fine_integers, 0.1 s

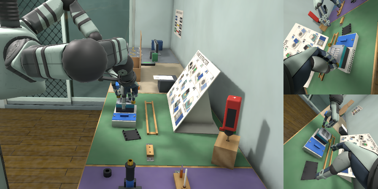R 392 -225 131, 1 0 -100, 72 69 1, 81, tips 13 -10 103, 20 90 104, 5 90 105, -8 34 55. L 447 -29 93, 2 -2 -100, -45 89 -3, 0, tips 13 -32 105, 19 -44 104, 5 -45 104, -8 -34 55. Base. Camera -9 -966 495, 49 79 -36, 85 -52 3
39224,-22501,13101,12297,28846,115,8060,1253,-1028,10296,2010,8963,10412,539,8954,10482,-847,3387,5511,44685,-2870,9309,-7317,30425,-360,0,1269,-3170,10452,1934,-4362,10378,515,-4463,10400,-828,-3388,5528,0,0,0

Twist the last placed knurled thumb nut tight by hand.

39392,-22514,13006,12303,28863,108,8060,1260,-1029,10295,2015,8961,10421,533,8971,10480,-845,3387,5521,44795,-2504,7679,-3018,31226,-69,436,1243,-3202,10486,2034,-4962,10578,518,-4776,10621,-830,-3387,5538,3,2,0
